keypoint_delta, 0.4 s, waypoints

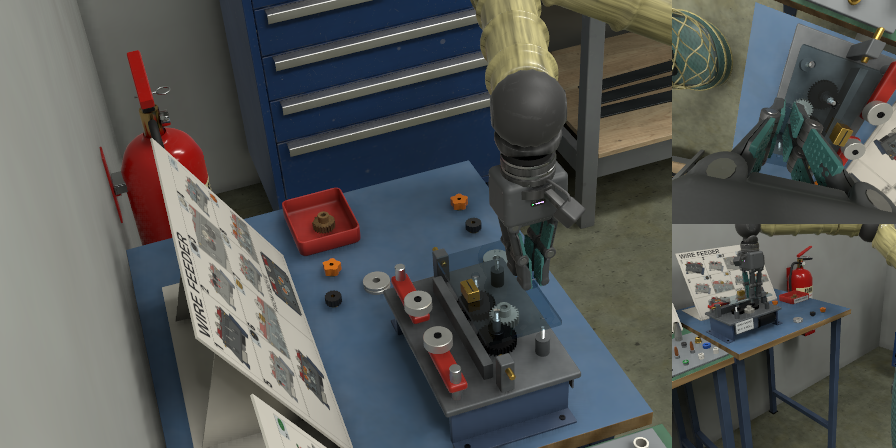R 149 853 989, 0 100 0, -96 0 -28, 10. Camera 1009, -7 61 79, 99 11 0

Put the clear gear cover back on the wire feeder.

R500509500491501498509500503
